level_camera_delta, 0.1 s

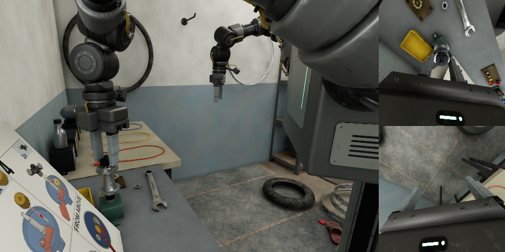R 145 138 1044, 0 100 0, -29 0 -96, 110. L -189 197 446, 0 100 0, 90 0 -44, 36. Camera 1146, 0 26 97, 100 -1 0

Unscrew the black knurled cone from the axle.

R500500500500500500500 L500500500500556500488
